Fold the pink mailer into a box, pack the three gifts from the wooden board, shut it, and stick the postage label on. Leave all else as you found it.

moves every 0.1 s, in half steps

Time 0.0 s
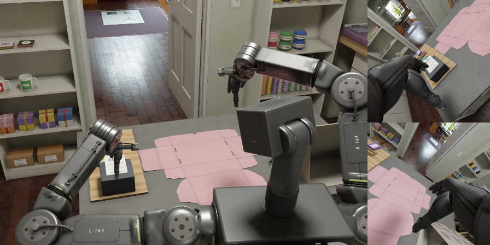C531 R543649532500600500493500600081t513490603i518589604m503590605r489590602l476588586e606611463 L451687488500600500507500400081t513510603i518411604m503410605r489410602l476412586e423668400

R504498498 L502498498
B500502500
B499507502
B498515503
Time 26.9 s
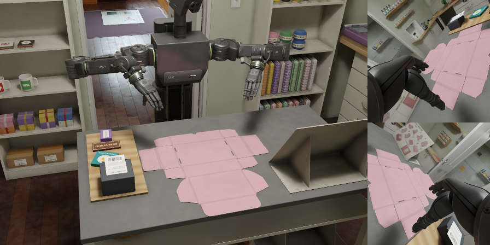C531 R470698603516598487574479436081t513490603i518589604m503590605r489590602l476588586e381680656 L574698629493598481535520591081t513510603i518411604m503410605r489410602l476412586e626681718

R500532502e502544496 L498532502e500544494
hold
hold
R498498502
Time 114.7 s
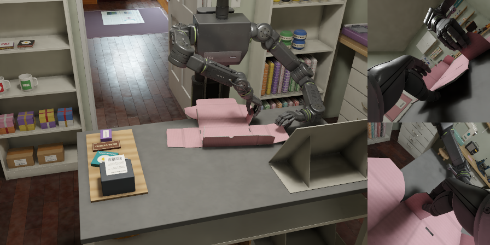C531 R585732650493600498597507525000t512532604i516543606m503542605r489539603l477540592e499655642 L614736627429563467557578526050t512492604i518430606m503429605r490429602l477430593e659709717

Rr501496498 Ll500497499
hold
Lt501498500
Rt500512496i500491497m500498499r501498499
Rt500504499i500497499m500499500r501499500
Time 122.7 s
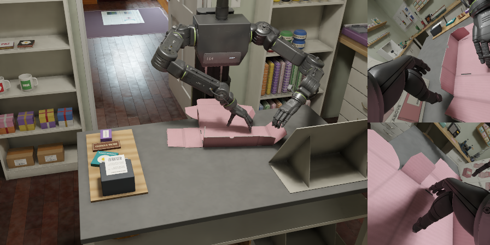C531 R566739634498600500600502498081t513490603i518590604m503590605r490591603l477586587e481660644 L605717600482598495573517566062t513498605i518424606m503423605r490423602l477423591e659687688

R392506503500502498500e400500528 L431538397541468442500
R392506503e403506536 L430554403541468440500
R412504503502500498500e422506532 L440548427534474449500
R446502504502500498500e454508522 L463528459519484468500
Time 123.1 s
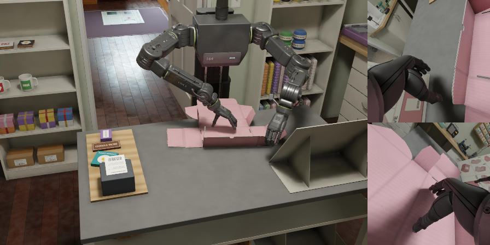C531 R548740634500600500600500497081t513490603i518589604m503590605r490591603l477586587e464661650 L595725585511598519560478577062t513498605i518424606m503423605r490423602l477423591e634679665

R478500504
hold
L502500504498500498500
L500500502
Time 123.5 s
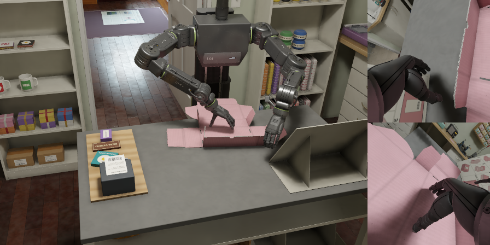C531 R547740634500600500600500498081t513490603i518589604m503590605r490591603l477586587e461661651 L594726584514597520558476578062t513498605i518424606m503423605r490423602l477423591e629678662

hold
hold
R502510502 L502524504
R506518500 L504548506
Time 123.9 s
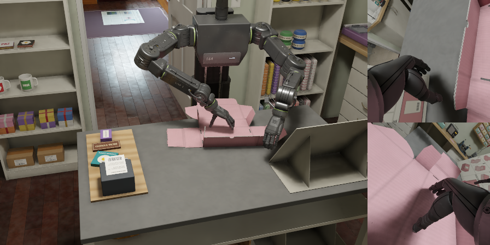C531 R547741634500600500600500497081t513490603i518589604m503590605r490591603l477586587e461661651 L594728584515597520558475578062t513498605i518424606m503423605r490423602l477423591e629678662

R508526497 L506566505
R508526497 L505566510
R504518500 L501548534
R500512502498500502500 L497526562500498500500
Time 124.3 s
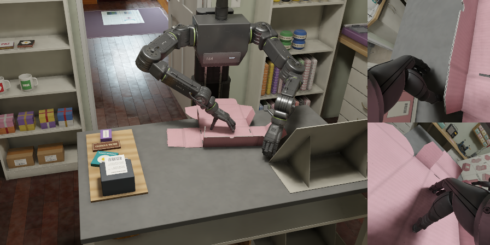C531 R548744633502600500600498498081t512490603i518589604m504589604r490591603l477586587e463664650 L594738587515597519558476578062t513498605i518424606m503423605r490423602l477423591e629683664

L498510572500494500500
Rm499500502 L499504566500488502500e561508535
L497500556498482502500e549504530
Rm499501502 L490496549496478504500t500501500
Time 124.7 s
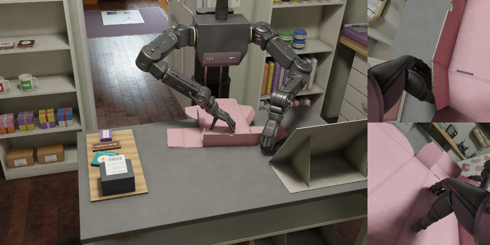C531 R548744633502600499600498498081t512489603i518589604m504589605r490591603l477586587e463664650 L594739598513597519552477582061t512497605i518424606m503423605r490423602l477423591e640686670

L479492544493476507500
R500512502 L471488536491474507500
Rt501500500m499502501 L462484525487472507500
L457480516485472507500
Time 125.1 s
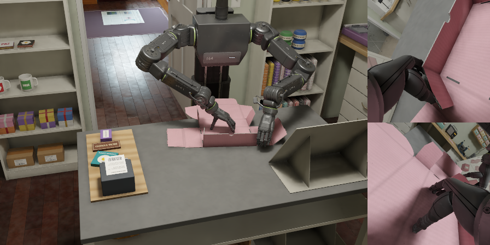C531 R549744633502600499600498497081t513489603i518589604m504588605r490591603l477586587e463664650 L589737604507599514538484591062t512498605i518424606m503423605r490423602l477423591e645687674

Rm498503501 L452478508483476507500t501501500
L456478502483480507500
Rt500501500 L470486500486488505500t502501499
Rm498504501
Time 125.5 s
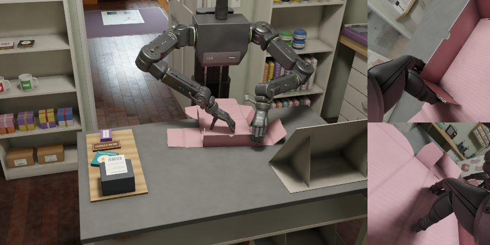C531 R548744633502600499600498498081t513489603i518589604m504589605r490591603l477586587e463664650 L581734604502600505529495596062t512498604i518424606m503423605r490423602l477423591e644689675

L498498500
hold
Rm498504501
Rt501501500 Lt501500501
hold
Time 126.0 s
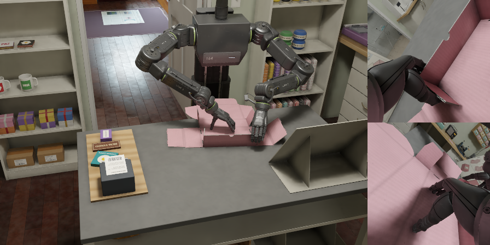C531 R548744633502600499600498498081t513489603i518589604m504589605r490591603l477587586e463664650 L581734604502600505528495596063t513499604i518424606m503423605r490423602l477423591e644689675

Rt501501500 L504502500t501499501
Rt500500501m498505501 L506502500
hold
L504502500
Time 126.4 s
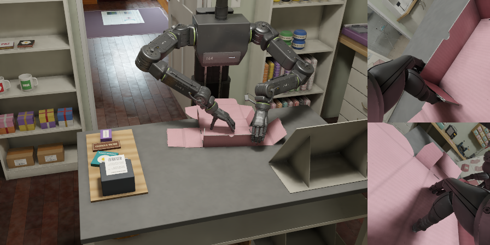C531 R548743633503600499600497498081t513490603i518589604m504589606r490591603l477587586e462664650 L582734604502600505528495596063t513499605i518424606m503423605r490423602l477423591e644689675

Rm498505500 Lt501499500
Rt499499500m498506500
Lt500499500
Rm498506499 L498498500t500497500i500503500m500504500r500504500l500504501
L488492503494500502500t499491500i500509500m500510500r500509500l500509501
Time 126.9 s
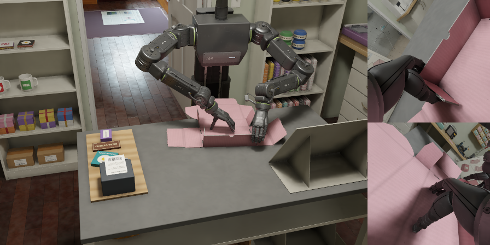C531 R548744633503600499600497498081t512489603i518589604m504589606r490591603l477587586e462664650 L582734604502600505528495596059t513497605i518425606m503425605r490425602l477426592e644690675

L480488504490498503500t500488500i500511500m500512500r500512500l500512500
Rm497506500 L478490504490492503500t500489500i500511500m500512500r500512500
L482494503494488502500t501503500i500498500m500512500r500512500l500508499
L484498501498486500500m500512500r500512500l500511500
